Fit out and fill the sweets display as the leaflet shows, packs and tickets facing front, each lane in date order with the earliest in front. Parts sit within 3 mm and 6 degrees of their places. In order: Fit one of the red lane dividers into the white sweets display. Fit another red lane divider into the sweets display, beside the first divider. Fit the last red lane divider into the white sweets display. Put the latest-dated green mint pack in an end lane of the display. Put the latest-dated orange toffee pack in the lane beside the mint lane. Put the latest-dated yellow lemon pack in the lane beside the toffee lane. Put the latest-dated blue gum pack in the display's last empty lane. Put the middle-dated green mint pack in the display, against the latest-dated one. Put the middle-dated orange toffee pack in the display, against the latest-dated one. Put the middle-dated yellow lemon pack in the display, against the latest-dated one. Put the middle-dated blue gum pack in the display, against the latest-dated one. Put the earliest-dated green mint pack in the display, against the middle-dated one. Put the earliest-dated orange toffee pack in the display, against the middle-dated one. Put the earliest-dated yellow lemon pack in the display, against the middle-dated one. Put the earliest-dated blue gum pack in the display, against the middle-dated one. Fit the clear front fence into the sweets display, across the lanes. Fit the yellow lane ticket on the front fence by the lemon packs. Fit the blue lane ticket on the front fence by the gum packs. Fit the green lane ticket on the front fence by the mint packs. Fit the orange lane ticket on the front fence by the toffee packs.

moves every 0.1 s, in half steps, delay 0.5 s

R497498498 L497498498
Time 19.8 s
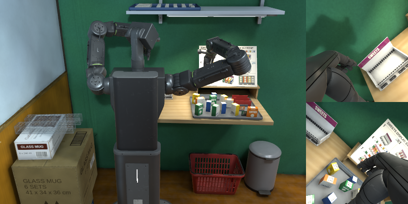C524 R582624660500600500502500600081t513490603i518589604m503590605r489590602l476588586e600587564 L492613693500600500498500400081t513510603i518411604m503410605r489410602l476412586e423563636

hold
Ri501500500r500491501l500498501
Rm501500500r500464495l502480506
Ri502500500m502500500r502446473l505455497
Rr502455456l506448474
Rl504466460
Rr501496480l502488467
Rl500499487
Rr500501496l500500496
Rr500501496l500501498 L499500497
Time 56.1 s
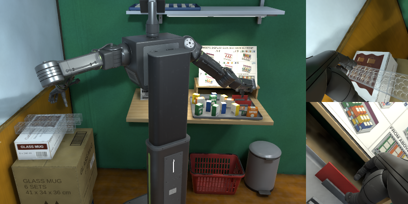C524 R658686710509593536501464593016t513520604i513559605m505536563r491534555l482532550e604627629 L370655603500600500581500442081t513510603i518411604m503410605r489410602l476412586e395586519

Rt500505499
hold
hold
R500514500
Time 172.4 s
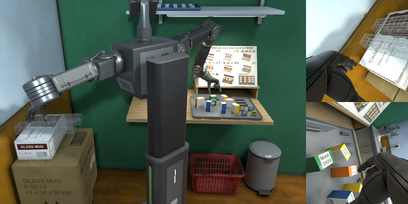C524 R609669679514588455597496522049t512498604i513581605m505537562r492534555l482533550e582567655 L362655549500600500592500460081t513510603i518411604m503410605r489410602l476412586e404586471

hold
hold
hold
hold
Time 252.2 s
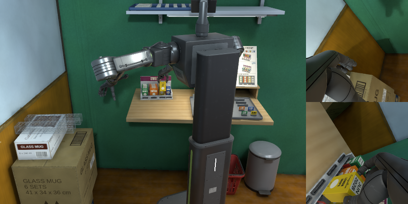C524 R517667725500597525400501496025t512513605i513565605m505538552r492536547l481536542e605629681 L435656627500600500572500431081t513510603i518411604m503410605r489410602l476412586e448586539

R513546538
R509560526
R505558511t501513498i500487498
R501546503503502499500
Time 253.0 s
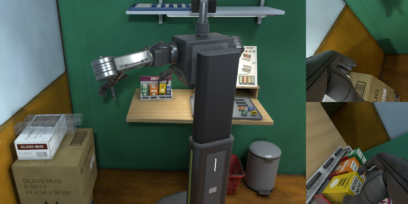C524 R518676731492596527400492498025t513514605i513565605m505538552r492536547l481536542e604632679 L435655627500600500572500431081t513510603i518411604m503410605r489410602l476412586e448586539

Ri502489498
Rt500512498i501488498
Rt501514498i501487498
Ri501486498
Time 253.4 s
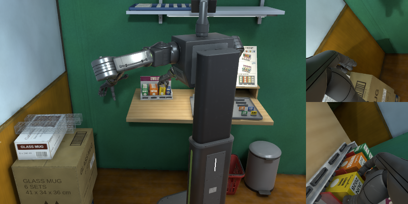C524 R517680732493596527400493498025t513514605i512565605m505538552r492536547l481536542e603632678 L435656627500600500572500431081t513510603i518411604m503410605r489410602l476412586e448586539

hold
hold
Rt501507499i501493499
Rt499500500i501500500
Rt500499500i500501500
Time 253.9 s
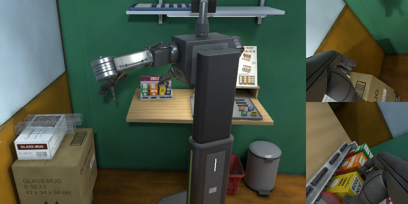C524 R518680732493596527400493498025t513514605i512565605m505538552r492536547l481536542e603632678 L435656627500600500572500431081t513510603i518411604m503410605r489410602l476412586e448586539

Rt500498500i500501500
Rt500498500i499502500
Rt500497500i500503500
hold
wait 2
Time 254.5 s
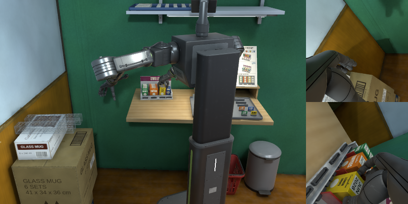C524 R518680732493596527400493498028t513512605i513567605m505538552r492536547l481536542e603632678 L435656627500600500572500431081t513510603i518411604m503410605r489410602l476412586e448586539

hold
R504490498
R504476498
R511462491500496500500
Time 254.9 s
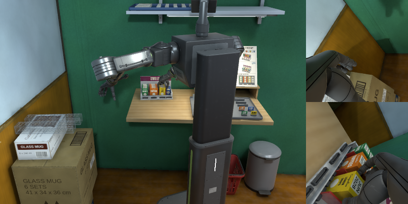C524 R518680732493596527400493498032t513509605i513570605m505538552r492536547l481536542e603632678 L435656627500600500572500431081t513510603i518411604m503410605r489410602l476412586e448586539

R526452476500490500500
R556456456500476500500i500499500m500500501r500500501l500500501
R592472434499460497500m500499505r500500503l500499503
R619488419499444497500r500499503l501498504
R635496410499436497500m500500505r500498506l501498505
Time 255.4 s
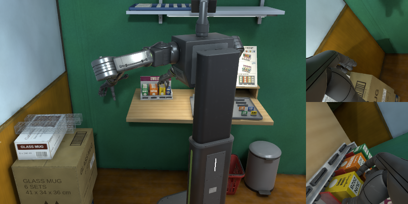C524 R518678731493596527400493498032t513509605i513570605m505538552r492536547l481536542e604632679 L435656627500600500572500431081t513510603i518411604m503410605r489410602l476412586e448586539

R640500406499434497500m500500505r500499504
R641500404498432496500m500500505l500500502
R641502404498432496500r500500502l500500501
R643500405498432496500l500500501
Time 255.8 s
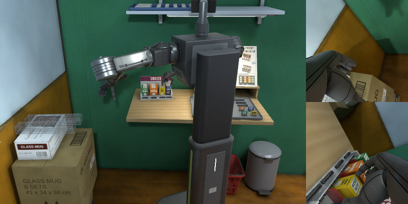C524 R529672722489596526402494479032t513509605i513569605m505537556r492535549l481534545e619632678 L435656627500600500572500431081t513510603i518411604m503410605r489410602l476412586e448586539

R643500405498432496500
R643500405499432497500r500500501l500500501e600438468
R640502406499432497500e595424472
R640502406499432497500
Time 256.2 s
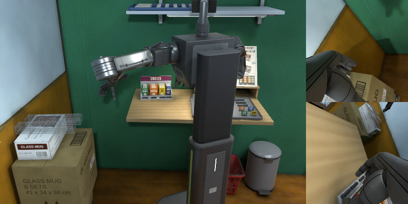C524 R552672707482596522416496445032t513509605i513569605m505536562r492534554l482533548e640629673 L435655627500600500572500431081t513510603i518411604m503410605r489410602l476412586e448586539

R640500406499432497500e577414472
R641500404499432497500e572408468
R640500406499434497500
R640500406499434497500
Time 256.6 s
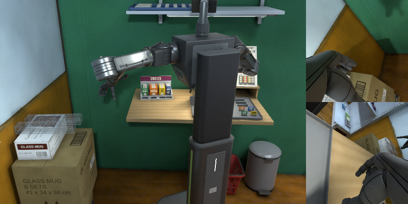C524 R574672691477596515442499418032t513509605i513569605m505537562r492534555l482533550e657620667 L435655627500600500572500431081t513510603i518411604m503410605r489410602l476412586e448586539

R624510415499440497500
R599528431499452497500
R567534453498468499500
R537526474498482499500
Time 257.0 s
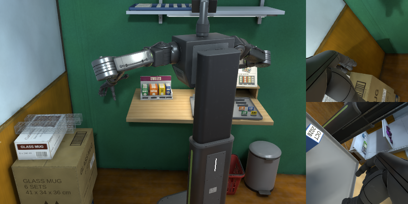C524 R596673676474596507476501403032t513509605i513569605m505537562r492534555l482533550e670605662 L435655627500600500572500431081t513510603i518411604m503410605r489410602l476412586e448586539

R517512489
hold
hold
hold
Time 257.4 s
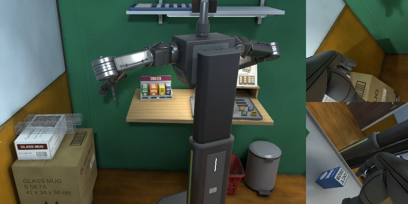C524 R613676664474596500505501400032t513509605i513569605m505537562r492534555l482533550e676596657 L435655627500600500572500431081t513510603i518411604m503410605r489410602l476412586e448586539

hold
hold
hold
R498500499
hold
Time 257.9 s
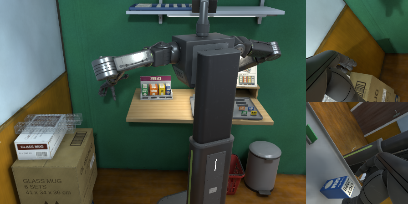C524 R615678663474597498508500400032t513509605i513569605m505537562r492534555l482533550e676596656 L435655627500600500572500431081t513510603i518411604m503410605r489410602l476412586e448586539

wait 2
R501520498t500503500i500498500
R501536498t500504500i500496500
R501534498t500502500i500498500
R501520498t500504500i500496500
Rt499500500i500501500
hold
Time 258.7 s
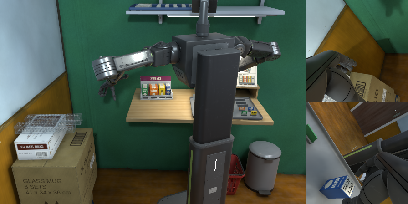C524 R615678663474597498508500400032t513509605i513569605m505537562r492534555l482533550e676596656 L435655627500600500572500431081t513510603i518411604m503410605r489410602l476412586e448586539

Rt500499500
Rt500499500
Rt500505500i500494500
Ri500489500
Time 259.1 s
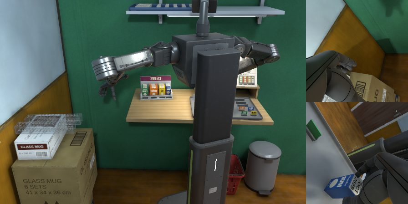C524 R615683663474597498508500400026t513513605i513565605m505537562r492534555l482533550e675599657 L435655627500600500572500431081t513510603i518411604m503410605r489410602l476412586e448586539

Ri500495500
Rt500505500i500495500
Rt500504500i500497500
Rt500504500
Ri500497499
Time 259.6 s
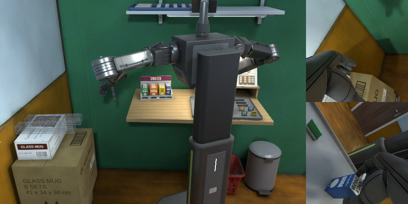C524 R615683663474597498508500400024t512514605i513564605m505537562r492534555l482533550e675599657 L435655627500600500572500431081t513510603i518411604m503410605r489410602l476412586e448586539

Rt501507498i501492498m500500499r500500499l501500499
Rt501512497i502487497m500500497r500500497l501500498
Rt501513496i502487496
Rt501514496i502486496m500500497l500500498
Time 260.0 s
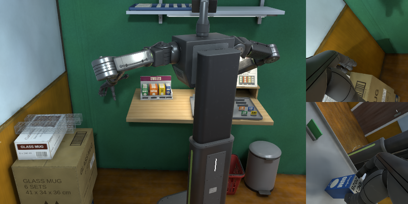C524 R615683663474597498508500400017t512518605i513559606m505537562r492534555l482533550e675599657 L435655627500600500572500431081t513510603i518411604m503410605r489410602l476412586e448586539

Rt501514497m500500497r500500498l500500498
Rr500500498
Rm500500497r500500498l500500498
hold
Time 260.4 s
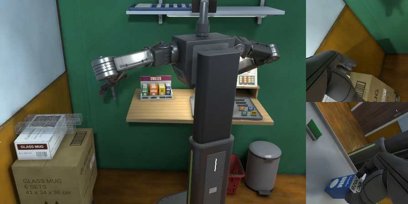C524 R615683663474597498508500400015t513520604i513557605m506537560r492534553l483533548e675599657 L435655627500600500572500431081t513510603i518411604m503410605r489410602l476412586e448586539

Rm500500497r500500498l500501498
hold
hold
R500490500m500501499r500501498l500501499
R501472498
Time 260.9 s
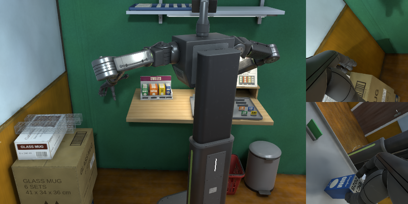C524 R615683663474597498508500400015t513519604i513557605m506537555r492534550l482533545e675599657 L435655627500600500572500431081t513510603i518411604m503410605r489410602l476412586e448586539

R501444498
R501416498
R482404509499508502500m500500499r499501499l500500499
R452408528499526502500
R418432551499544502500
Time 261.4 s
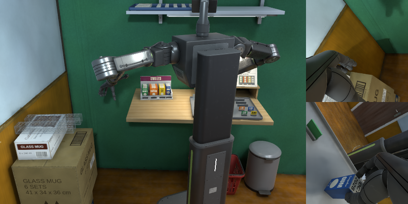C524 R615681663474597498508500400015t513519604i513557605m506537553r492534548l482535544e675598657 L435655627500600500572500431081t513510603i518411604m503410605r489410602l476412586e448586539

R391460569500558500500
R373482579499568502500
R365492583499572502500
R362496584499574502500
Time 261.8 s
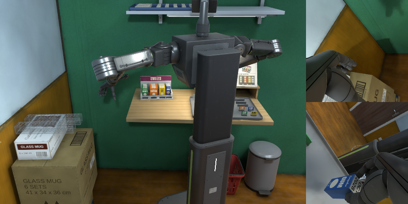C524 R614669664474597499506501400015t513519604i513557605m506538553r492535547l482535543e677592656 L435655627500600500572500431081t513510603i518411604m503410605r489410602l476412586e448586539

R361496585501574503500e430570552
R361496585501574503500e422566552
R360496587502574501500
R361496585502574501500
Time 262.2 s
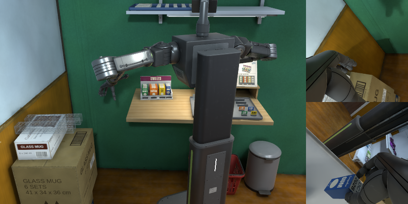C524 R594663677476597508469500405015t513519604i513557605m506538552r491535547l482535542e671602662 L435655627500600500572500431081t513510603i518411604m503410605r489410602l476412586e448586539

R358496586503576502500
R358496586502576504500
R358496586502576504500
R364498585503574502500
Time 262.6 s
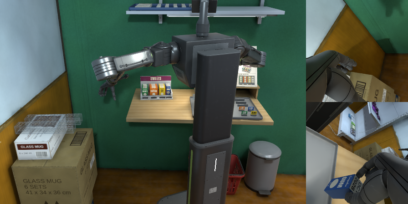C524 R575663690481597516438500422015t513519604i513557605m506538552r491535547l482535542e662611668 L435655627500600500572500431081t513510603i518411604m503410605r489410602l476412586e448586539

R371502585503574502500
R392512582503562502500
R422528580503540502500
R455532564503520502500
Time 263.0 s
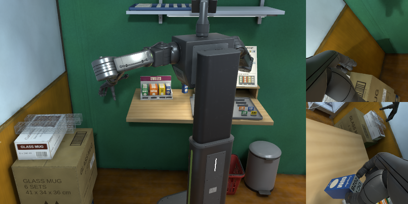C524 R552663705489597522411500454015t513519604i513557605m506538552r491535547l482535542e646620676 L435655627500600500572500431081t513510603i518411604m503410605r489410602l476412586e448587539

R481524540
R495512518
hold
hold
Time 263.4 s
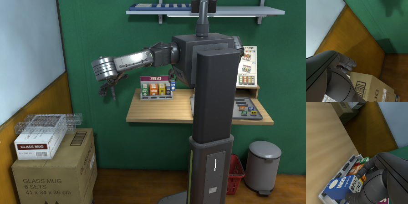C524 R531665721498597524400500492015t513519604i513557605m506538552r491535547l482535542e622626683 L435656627500600500572500431081t513510603i518411604m503410605r489410602l476412586e448587539

hold
R508508520499502516500
R515518539497504527500
R517540540497504527500
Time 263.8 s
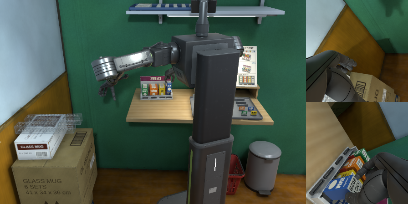C524 R529668726499597526400500496015t513519604i513557605m506538552r491535547l482535542e618626683 L435655627500600500572500431081t513510603i518411604m503410605r489410602l476412586e448587539

R513556528
R507558512t502514497i501487497r500501500
R501546503501502498500
R500526500
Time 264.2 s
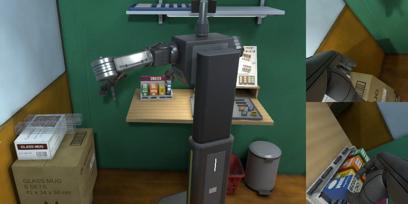C524 R529669728493597525400494496015t513519604i513557605m506538552r491535547l482535542e619627682 L435656627500600500572500431081t513510603i518411604m503410605r489410602l476412586e448587539

hold
hold
Rt501512497i502488497
Rt501511497i502489497
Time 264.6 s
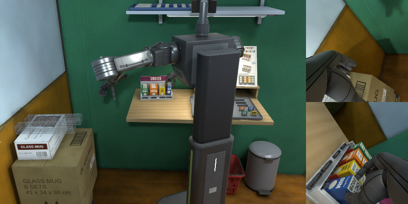C524 R530678732487596524401487498015t513520604i512557605m506538552r491536547l482535542e618630680 L435655627500600500572500431081t513510603i518411604m503410605r489410602l476412586e448587539

hold
hold
Rt500513497i501488497
Rt500514497i502487497
R504498498
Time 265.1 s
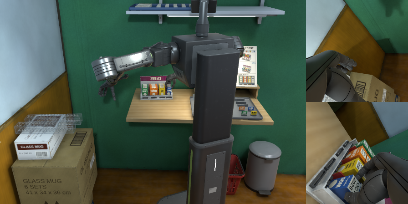C524 R530679732488596525401488498015t513520604i512557605m506538552r491536547l482535542e617631680 L435656627500600500572500431081t513510603i518411604m503410605r489410602l476412586e448587539

Ri502487496
hold
hold
hold
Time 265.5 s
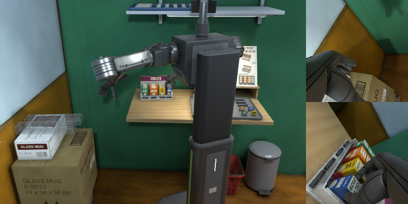C524 R530679732488596525401488498015t513519604i512557605m506538552r491536547l482535542e617631680 L435656627500600500572500431081t513510603i518411604m503410605r489410602l476412586e448587539

Rt501510498i502490498
Rt500504499i500497499
Rt500499500i500501500
Ri500501500
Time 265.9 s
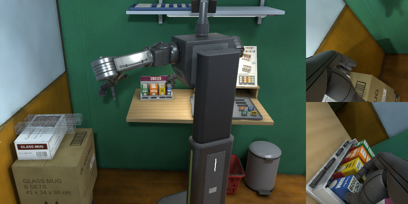C524 R530679732488596525401488498015t513520604i512557605m506538552r491536547l482535542e617631680 L435656627500600500572500431081t513510603i518411604m503410605r489410602l476412586e448587539

Rt500498500i500501500
Rt500498500i500502500
Rt500497500i500503500
Rt500498500i500502500
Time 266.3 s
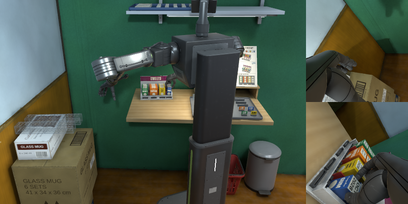C524 R530679732488596525401488498016t513519604i512558605m506538552r491536547l482535542e617631680 L435656627500600500572500431081t513510603i518411604m503410605r489410602l476412586e448587539

Rt500499500
hold
R503496499
R503484499
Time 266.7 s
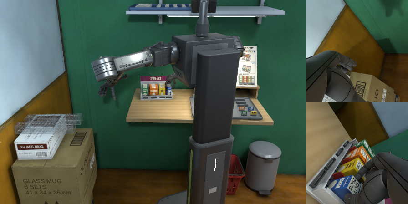C524 R530679732488596525401488498020t513516604i512561605m506538552r491536547l482535542e617631680 L435656627500600500572500431081t513510603i518411604m503410605r489410602l476412586e448587539

R505470496
R514458483498508503500
R528454466497518505500i500501500m500499503r500500501l500500501
R558470438495540511500m500499506r500498505l501498504
R587486414493560517500t500501500m500499507r500499504l500499503
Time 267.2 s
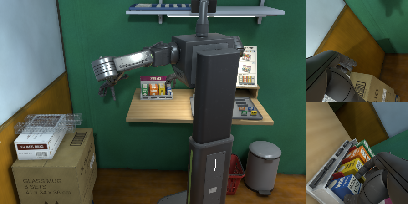C524 R530679732488596525401488498022t513515604i512562605m506538552r491536547l482535542e617630680 L435656627500600500572500431081t513510603i518411604m503410605r489410602l476412586e448587539

R609500397493576524500m500499506r500498506l501498505
R620504395496584528500m500500504
R630504409500590529500m500500503r500499504l501499503e597560319
R639506429503592528500e572556303
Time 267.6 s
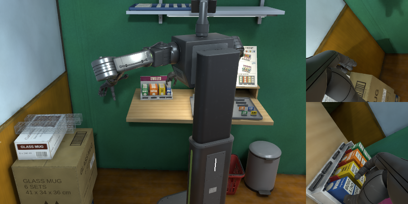C524 R534672728488596525401486508022t513515604i512562605m506537555r491536548l482535544e625631678 L435656627500600500572500431081t513510603i518411604m503410605r489410602l476412586e448587539

R648508459508596527500l500500501e544546296
R656512486511596527500l500500501e514538303
R660514513514594522500
R660518530517592518500
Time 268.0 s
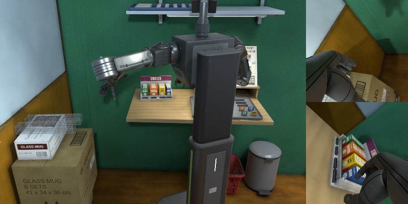C524 R549673713486595526414476544021t513516604i512563605m506536561r491534554l482533548e641637663 L435655627500600500572500431081t513510603i518411604m503410605r489410602l476412586e448587539

R649526537519588515500
R630538536518582512500
R597558524513560506500e406528428
R565574514
